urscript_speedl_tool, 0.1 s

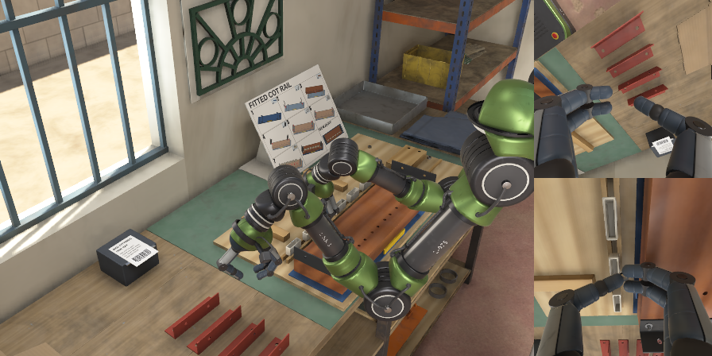R 123 946 1267, 1 100 1, 82 0 -57, 0, tips 0 -8 129, 12 7 131, -12 7 131. L -55 839 915, -8 100 -1, -95 -8 -31, 26, tips 0 22 129, 12 -21 130, -12 -21 130. Base. Camera 1033, -1 54 84, 100 2 0

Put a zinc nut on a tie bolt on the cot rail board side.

speedl(in_tool([-0.218, 0.052, -0.021, -0.02, -0.02, -0.29]), a=5) # right
rq_move(255) # right
set_thumb([0.000, 0.000, 0.000]) # right
set_index([0.000, 0.000, 0.000]) # right
set_middle([0.000, 0.000, 0.000]) # right
speedl(in_tool([0.000, 0.000, 0.000, 0.00, 0.00, 0.00]), a=5) # left
rq_move(202) # left
set_thumb([0.000, 0.000, 0.000]) # left
set_index([0.000, 0.000, 0.000]) # left
set_middle([0.000, 0.000, 0.000]) # left
set_base([0.000, 0.000, 0.00])
